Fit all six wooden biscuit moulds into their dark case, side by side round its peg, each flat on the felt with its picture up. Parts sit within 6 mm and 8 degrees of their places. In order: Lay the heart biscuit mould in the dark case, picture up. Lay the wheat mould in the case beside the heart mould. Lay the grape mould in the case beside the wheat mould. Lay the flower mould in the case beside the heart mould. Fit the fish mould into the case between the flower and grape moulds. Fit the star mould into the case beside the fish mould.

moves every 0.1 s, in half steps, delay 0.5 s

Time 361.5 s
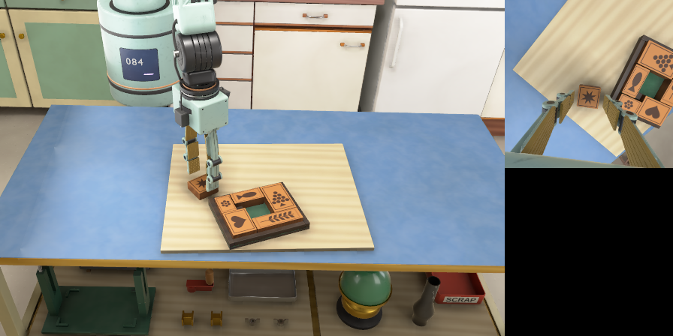C538 R474717514500600500561500421075e456525561

R500500500500500500473
hold
hold
hold
hold
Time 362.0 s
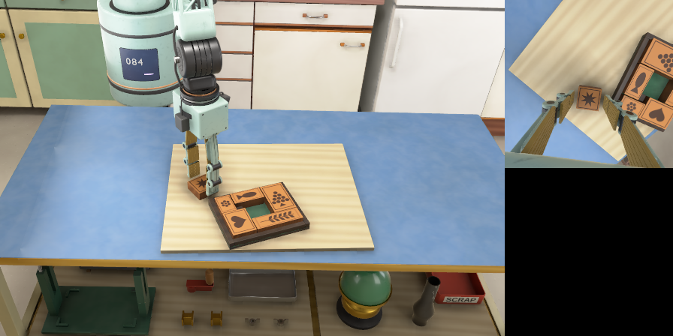C538 R474719514500600500561500421075e457527560

hold
hold
hold
R500486500
R502470498
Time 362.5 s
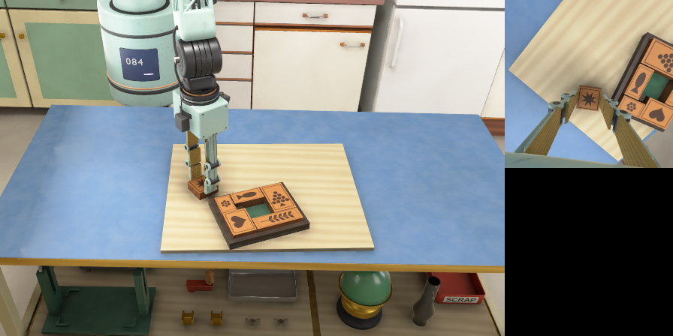C538 R474719515500600500561500421057e457527560

R515446490500504500500
R531436479502508500500
R557446462502514500500
R580468448500518500500
R593490441500520500500
R595500440500518500500
R587504443498516498500
